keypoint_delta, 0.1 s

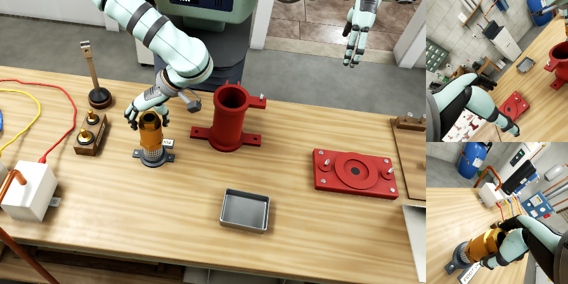R -105 666 527, 0 100 0, -99 0 -13, 57, tips 13 5 105, 17 74 106, 3 74 106. L 328 493 628, 0 100 0, 14 0 99, 81, tips 13 10 103, 18 -89 104, 3 -89 105. Base. Camera 803, 5 81 59, 100 -7 0

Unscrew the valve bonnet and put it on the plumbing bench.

R501499501491501466507501533t500500500i500500500m500500500 L500500500500500500500500500 B500500500
